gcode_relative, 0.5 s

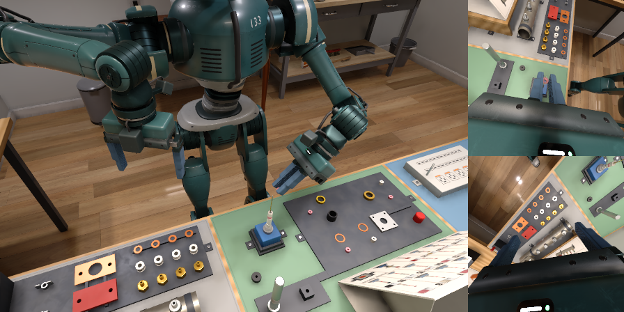R 399 -273 1142, 0 -1 -100, 50 86 -1, 110. L 444 1 1025, 1 -71 -71, -100 -1 -1, 12. Base. Camera 829 -256 1539, -69 25 -68, 34 94 0

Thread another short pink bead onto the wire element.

T2 G91 G1 X-0.7 Y-11.0 Z-15.8 A0.0 B0.0 C0.0 S7.6
